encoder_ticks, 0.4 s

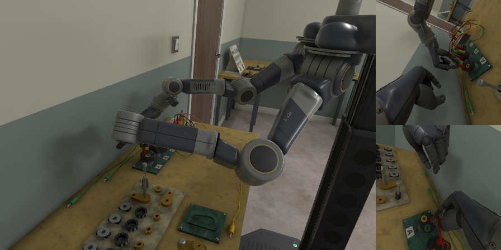R joints -29 63 -17 30 25 -55 -5, 609 203 894, -8 10 -99, 75 66 1, 0, tips 15 36 125, 16 56 126, 7 43 71, -10 41 63, -21 39 57. L joints 57 57 -56 58 104 -71 -107, 620 325 958, 57 -19 -80, -15 93 -32, 9, tips 15 -30 125, 16 -63 126, 7 -44 74, -10 -40 66, -21 -39 60. Torso joints 602. Base. Camera 212 916 1333, 28 -87 -40, -94 -33 6
1721,2765,1859,2388,2334,1427,1990,0,15,36,125,16,56,126,7,43,71,-10,41,63,-21,39,57,2694,2701,1408,2703,3231,1245,834,9,15,-30,125,16,-63,126,7,-44,74,-10,-40,66,-21,-39,60,602,0,0,2048

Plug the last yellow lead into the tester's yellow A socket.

1721,2765,1859,2387,2334,1426,1990,10,15,29,124,15,64,125,7,44,73,-10,41,66,-21,39,59,2694,2701,1409,2702,3231,1246,833,8,14,-30,125,16,-63,125,7,-44,74,-10,-40,66,-21,-39,59,602,0,0,2048
